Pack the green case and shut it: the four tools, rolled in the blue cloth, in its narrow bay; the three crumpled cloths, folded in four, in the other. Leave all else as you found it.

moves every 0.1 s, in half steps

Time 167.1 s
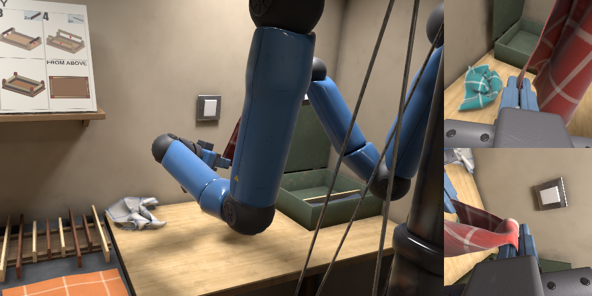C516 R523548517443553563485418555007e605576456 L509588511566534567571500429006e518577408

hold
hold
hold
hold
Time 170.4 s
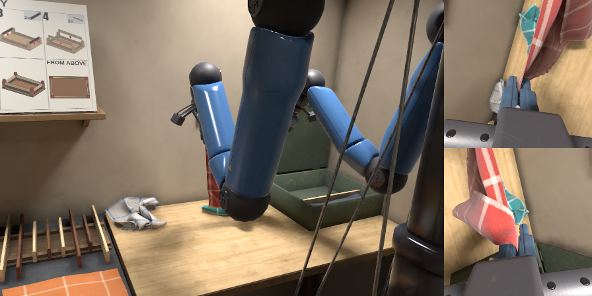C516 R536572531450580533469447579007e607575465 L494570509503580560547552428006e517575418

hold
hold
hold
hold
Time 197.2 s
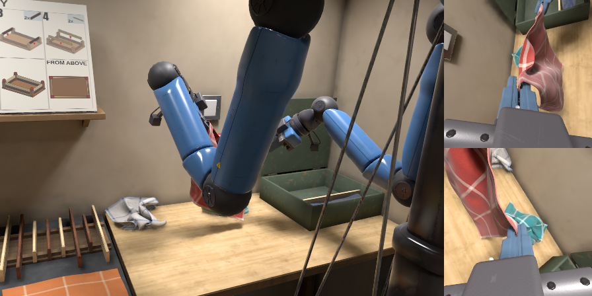C516 R535581527430566526495458591002e618578453 L493562506539566564533555424006e509574420

R512466513514488482500 L496522500490476509500
R509468510513488484500 L497520501492476510500
R507470509510488485500 L499518504493478508500
R505474509510490485500 L499518502493480508500
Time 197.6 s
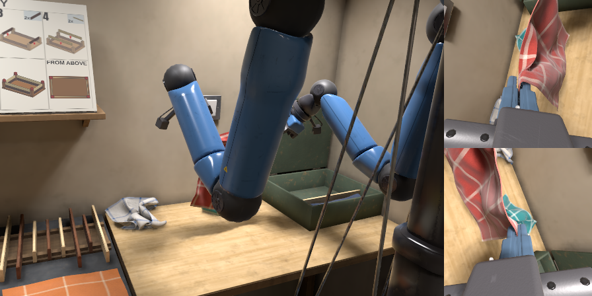C516 R538574530436572526480452585002e613576460 L492567507523572565543553427006e513575417

R504478506510492487500 L499514502493482508500
R502482505509492488500 L501510503493484506500
R501490503 L501506503
R500496500501498498500 L500502500
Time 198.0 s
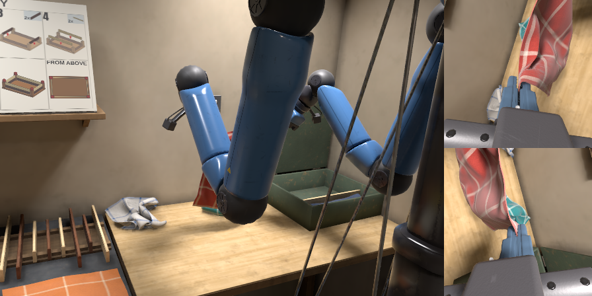C516 R538570531441576528472448581002e609575464 L492570507512576564549551430006e516576416

hold
hold
hold
hold
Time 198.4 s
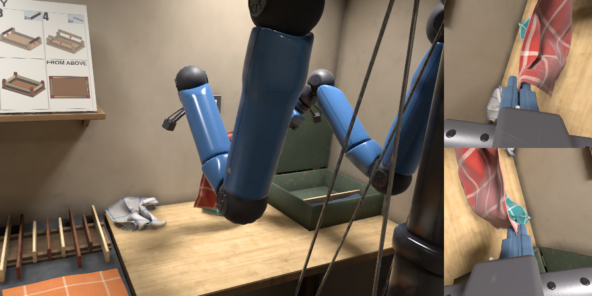C516 R538570531441576527471449581002e609575465 L492570507512576564549551430006e515576416

hold
hold
hold
L500500500
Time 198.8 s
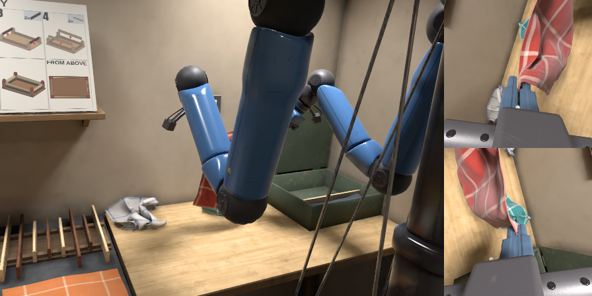C516 R538570531441576527472449581002e609575465 L492570507512576564549551429006e515576416

hold
hold
hold
hold
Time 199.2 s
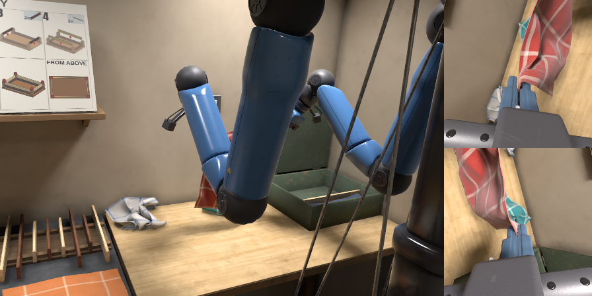C516 R538570531441576527472449581002e609575465 L492570507512576564549551429006e515576416

hold
hold
hold
hold
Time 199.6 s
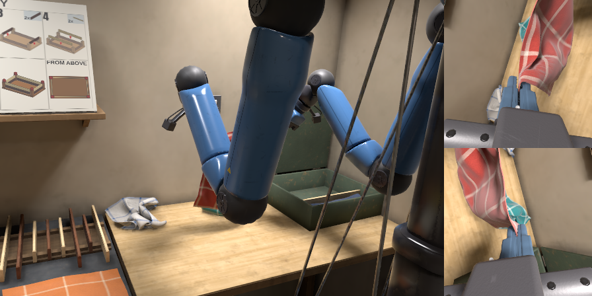C516 R538570531441576527472449581002e609575465 L492570507512576564549551429006e515576416

hold
hold
hold
hold
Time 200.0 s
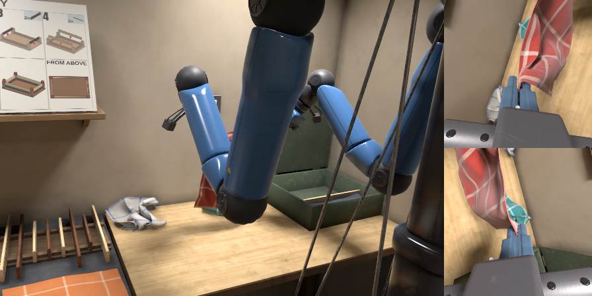C516 R538570531441576527472449581002e609575465 L492570507512576564549551429006e515576416

hold
hold
hold
hold
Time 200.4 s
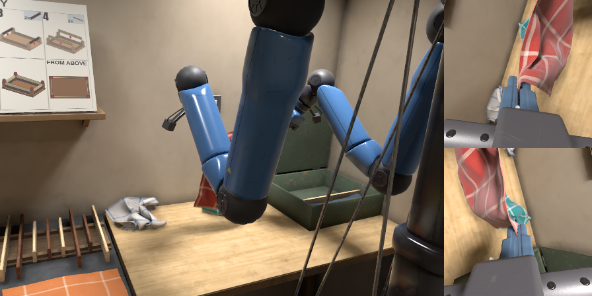C516 R538570531441576527472449581002e609575465 L492570507512576564549551429006e515576416

hold
hold
R503508499 L501508498
R503516499 L500516496
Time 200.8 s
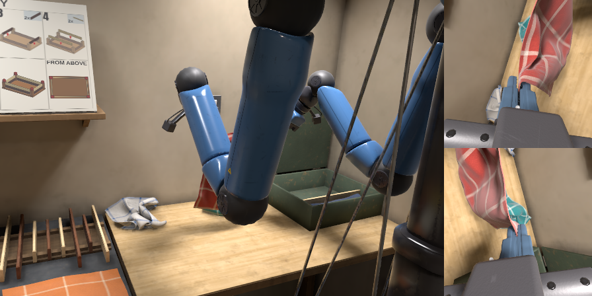C516 R539571531441576527471449581002e610575464 L492571507513576564549551429006e516576415

R503522497 L500520496498500499500
R506524496498500499500 L500524494
R507532492 L503532488498500499500
R510540487499498497500 L506540485498500499500
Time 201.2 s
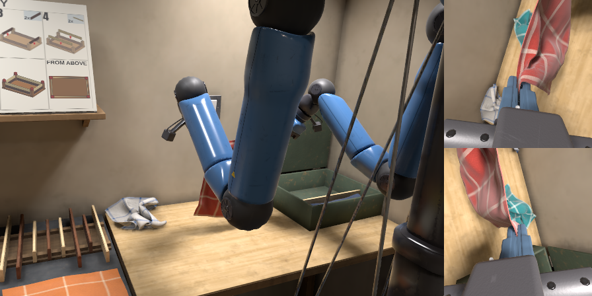C516 R540578530441577526471450582002e612576461 L492578505513577563549550429006e518577412

R513540479499498497500 L511542478496500499500
R513538473497500497500 L514538471
R516538465 L516536465496500500500
R519538462499500497500 L519538464
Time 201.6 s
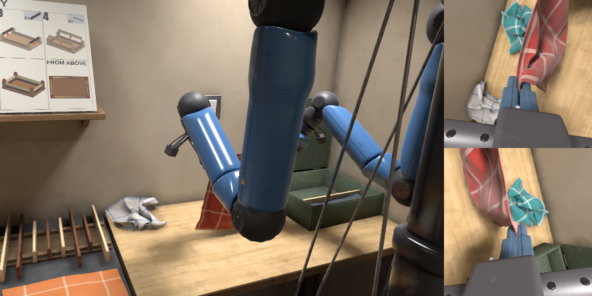C516 R543587523443578525470452582002e618578453 L495587499513578561549548427006e523578403

R520538465497500497500 L520540465496500500500
R519538464497500497500 L519538464496500500500
R518538466497498497500 L516538465
R518540466 L516540465496500499500
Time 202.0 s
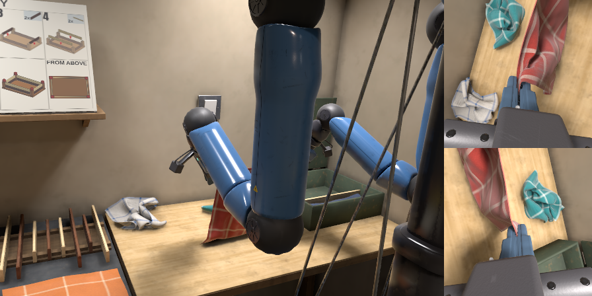C516 R547595516445580523468454583002e624578444 L499596491513580559549546426006e528578393

R516540465497500497500 L518538466496500499500
R516538465 L519538464496500499500
R519538464498500499500 L519538464496500499500
R520538465496498499500 L519538464496502500500
